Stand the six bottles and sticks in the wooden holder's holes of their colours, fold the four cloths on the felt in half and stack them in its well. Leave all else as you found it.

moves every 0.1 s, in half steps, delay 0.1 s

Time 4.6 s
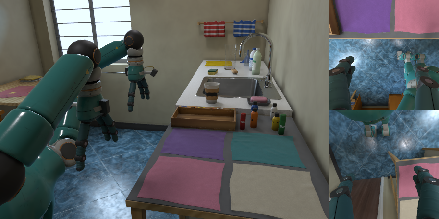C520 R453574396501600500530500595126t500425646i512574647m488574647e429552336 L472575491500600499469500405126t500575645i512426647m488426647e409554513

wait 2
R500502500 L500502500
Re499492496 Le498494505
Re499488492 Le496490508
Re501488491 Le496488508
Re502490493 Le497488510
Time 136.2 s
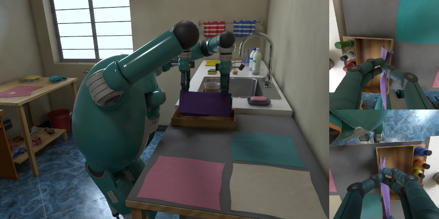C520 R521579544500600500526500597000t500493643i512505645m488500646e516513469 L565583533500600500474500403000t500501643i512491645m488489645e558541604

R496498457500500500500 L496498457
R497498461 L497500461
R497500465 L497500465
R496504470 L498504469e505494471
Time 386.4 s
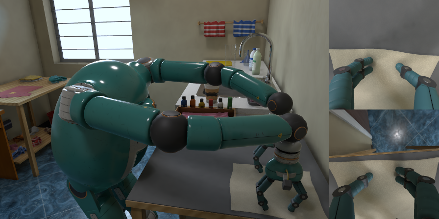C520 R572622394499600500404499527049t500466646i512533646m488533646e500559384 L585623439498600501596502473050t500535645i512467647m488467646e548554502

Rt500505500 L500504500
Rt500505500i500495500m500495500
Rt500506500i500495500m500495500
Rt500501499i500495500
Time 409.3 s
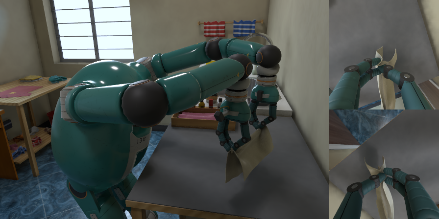C520 R544589420500600500434500575000t500494643i512506645m488507645e487537373 L578589452500600500566500425000t500495642i512485646m488488643e553531522

R474500534500518500500 L491500511501518502500
R474498534500518500500 L491500511501518502500
R474498534501518502500 L491500510500518500500
R474500534501518502500 L492500509500518500500
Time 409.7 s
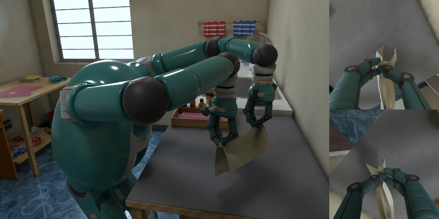C520 R538588428500600500445500584000t500494643i512506645m488507645e488536374 L576588454500600500555500416000t500495642i512485646m488488643e553531526

R475500532500518500500 L490500508500518500500
R477500531500518500500 L490502508500518500500
R478500533500518500500 L490500508500520500500
R478500533501518502500 L489500506500520500500
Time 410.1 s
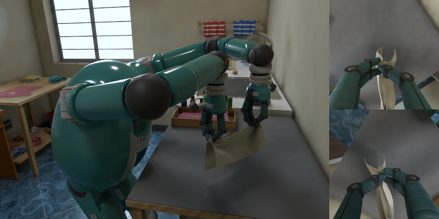C520 R533588435500600500457500590000t500494643i512506645m488507645e489535376 L574589456500600500543500410000t500495642i512485646m488488643e554531528

R478500533501518502500 L489500506500518500500
R479500532500518500500 L489500506501518502500
R479500532500518500500e507486514 L491500503500518500500
R479500531500518500500 L489500504500518500500
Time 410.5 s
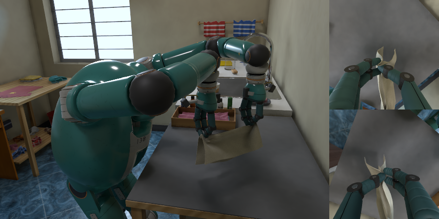C520 R528588443500600500470500595000t500494643i512506645m488507645e491533379 L572589457500600500529500404000t500495642i512485646m488488643e554531530

R481500530500518500500 L489500504500518500500
R483502529501518502500m500488495 L489502504500516500500
R483500531500518500500 L489500504500516500500
R483500531500518500500 L488500502500518500500
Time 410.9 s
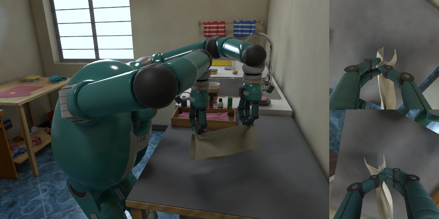C520 R524588449500600500484500599000t500494643i512506645m488507645e493530383 L569588458500600500516500401000t500495642i512485646m488488643e554531532

R484500529500516500500 L486500503501518502500
R486500526500516500500 L488500502501516502500
R486500526500516500500 L488500502500516500500
R488500527500516500500 L488500502500516500500
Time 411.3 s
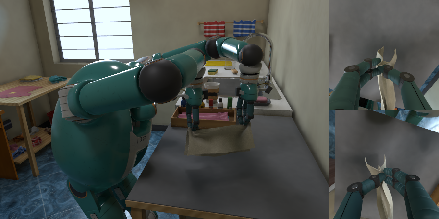C520 R521588456500600500497500600000t500494643i512506645m488507645e496529387 L567589459499600500503500400000t500495642i512485646m488488643e554531532

R488498525500516500500 L488500502500514500500
R489500525501514502500 L488500502500514500500
R489500523500514500500 L487500500500514500500m500504499
R491500522500514500500 L489500499500514500500
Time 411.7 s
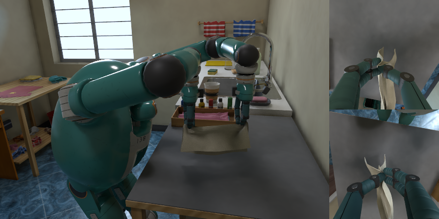C520 R518588462500600500508500600000t500494643i512506645m488507645e498527391 L564588459500600500492500400000t500495642i512485646m488488643e554531533

R493500522500512500500 L490500501500512500500
R492500520500512500500e505488515 L490500501500512500500
R491500518500512500500e503486516 L489500499500512500500
R493500517500510500500 L489500499500510500500
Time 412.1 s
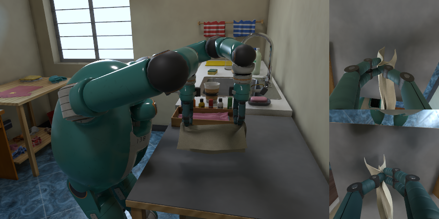C520 R516588466500600500518500598000t500494643i512506645m488507645e500525395 L562589459500600500482500402000t500495642i512485646m488488643e554532534

R495498516500510500500 L489498499500510500500
R494500515500510500500 L492502501500510500500
R496500512502508499500 L494500500500508500500
R496500512502508499500 L494500500500508500500
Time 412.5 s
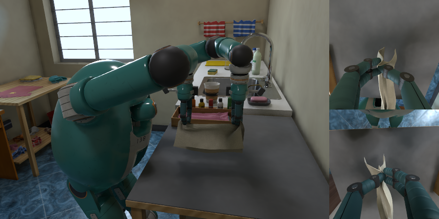C520 R515588470500600500525500597000t500494642i512506645m488507645e500524397 L560589459500600500475500403000t500495642i512485646m488488643e554531534

R497500510500506500500 L494500500500506500500
R498500505 L496500501500504500500
R499500503500502500500
hold
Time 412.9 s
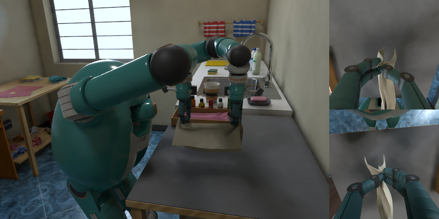C520 R514588471500600500529500596000t500495642i512506645m488507645e501524398 L558589459500600500471500404000t500495642i512485646m488488643e554532534

hold
hold
hold
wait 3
B500503501
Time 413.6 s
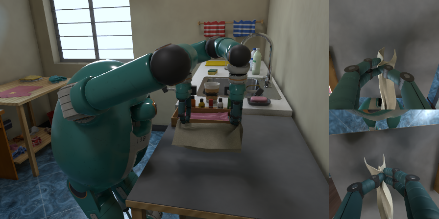C520 R514588471500600500529500596000t500495642i512506645m488507645e501524398 L559589459500600500471500404000t500495642i512485646m488488643e554532534

B499509502
L501500502 B498515504
B497521506
B497527508
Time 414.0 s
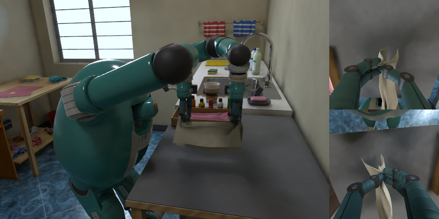C520 R516588478500600500528500596000t500495642i512506645m488507645e503524405 L560589466500600500472500404000t500495642i512485646m488488643e555532541

B496531508
B496533509
B496534509
B496533509
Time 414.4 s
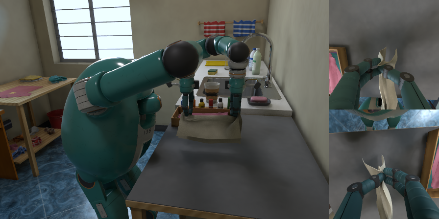C520 R520588494500600500525500597000t500495642i512506645m488507645e509524421 L565588483500600500475500403000t500495642i512485646m488488643e558532558

B496532509
B496529508
B496526507
B497521506
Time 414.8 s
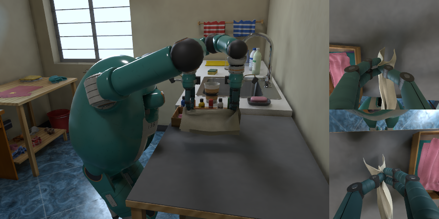C520 R523588509500600500523500597000t500495642i512506645m488507645e514524435 L568589500500600499477499403000t500495642i512485646m488488643e559532574

B498515504
B499508502
hold
hold
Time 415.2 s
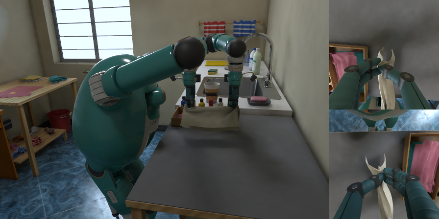C520 R524588514500600500522500598000t500495642i512506645m488507645e516524440 L569589505500600499478499402000t500495642i512485646m488488643e559532579

hold
hold
hold
hold
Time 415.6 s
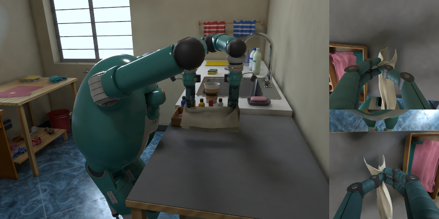C520 R524588514500600500522500598000t500495642i512506645m488507645e516524440 L569589504500600500478500402000t500495642i512485646m488488643e559532579

hold
hold
hold
hold
